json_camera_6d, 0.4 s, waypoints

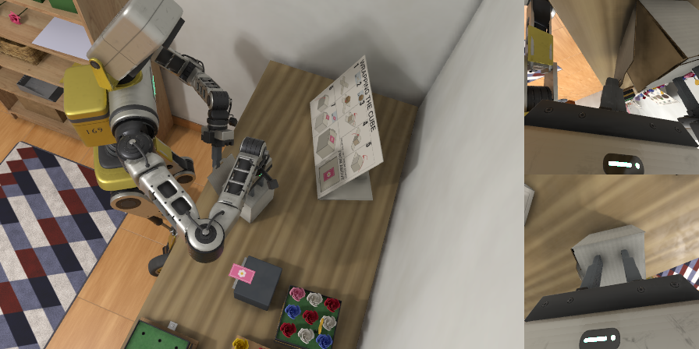R -20 41 1295, 2 52 85, -61 68 -40, 35. L -150 -33 1366, -6 95 29, 70 25 -67, 0. Base. Camera 1290, 4 -48 -88
{"right": {"position": [-0.020, 0.041, 1.295], "rotation": [0.789, 0.517, -0.332, -0.614, 0.681, -0.400], "gripper": 0.035}, "left": {"position": [-0.150, -0.033, 1.366], "rotation": [0.709, -0.161, 0.687, 0.703, 0.249, -0.666], "gripper": 0.000}, "base": [0.000, 0.000, 0.000]}

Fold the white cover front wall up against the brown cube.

{"right": {"position": [-0.021, 0.043, 1.298], "rotation": [0.789, 0.518, -0.331, -0.614, 0.680, -0.401], "gripper": 0.035}, "left": {"position": [-0.120, -0.011, 1.355], "rotation": [0.804, -0.135, 0.579, 0.590, 0.062, -0.805], "gripper": 0.000}, "base": [0.000, 0.000, -0.001]}
